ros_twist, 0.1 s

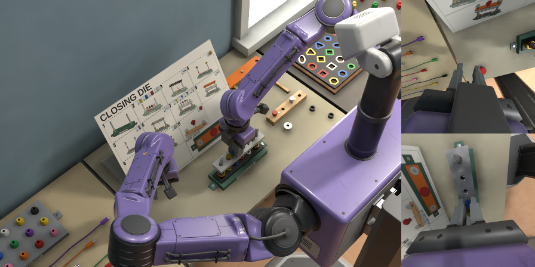R 399 7 100, 0 0 -100, -100 0 0, 14. L 429 263 132, 0 0 -100, -50 -87 0, 26. Base. Camera -234 704 1496, 43 -39 -81, -69 -72 -2

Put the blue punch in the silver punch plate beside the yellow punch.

right_twist: {linear: {x: 0.000, y: 0.000, z: 0.000}, angular: {x: 0.00, y: 0.00, z: 0.00}}
right_gripper: {position: 0.025}
left_twist: {linear: {x: 0.000, y: 0.000, z: 0.000}, angular: {x: 0.00, y: 0.00, z: 0.00}}
left_gripper: {position: 0.026}
cmd_vel: {linear: {x: 0.000, y: 0.000}, angular: {z: 0.00}}
